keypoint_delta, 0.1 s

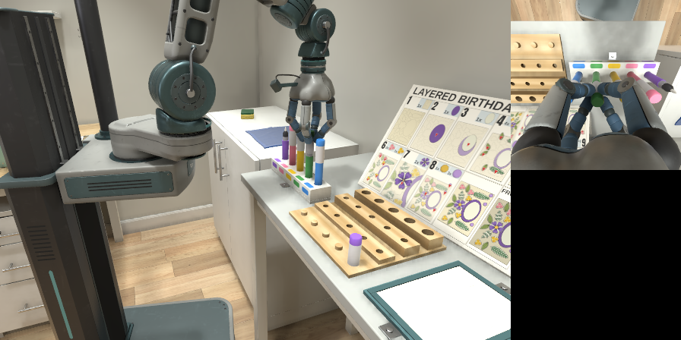R 134 253 831, 0 100 0, 42 0 91, 15, tips 0 -15 156, 17 0 157, 0 19 157, -16 0 156. Base. Camera 406, -1 38 92, 100 3 0

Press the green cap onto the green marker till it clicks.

R500510500506500513494499487t500520488i465503474m501463473r532502477 B500500500
